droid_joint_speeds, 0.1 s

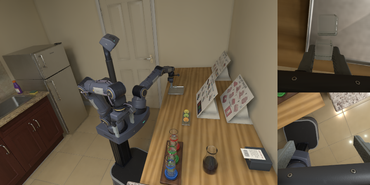R joints 0 6 -5 70 -20 101 -9, 402 -364 433, 0 0 -100, 0 -100 0, 110. L joints 85 57 -15 33 13 72 -69, 66 825 36, -1 0 -100, 41 -91 0, 31. Torso joints 570. Base. Camera 908 -803 991, -57 67 -48, 80 59 -13

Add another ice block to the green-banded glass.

[0.01, 0.00, -0.01, -0.01, 0.01, 0.00, -0.02, 0.00, -0.04, -0.31, -0.01, 0.16, -0.04, 0.15, 0.00, 0.76, 0.000, 0.000, 0.000, 0.00]
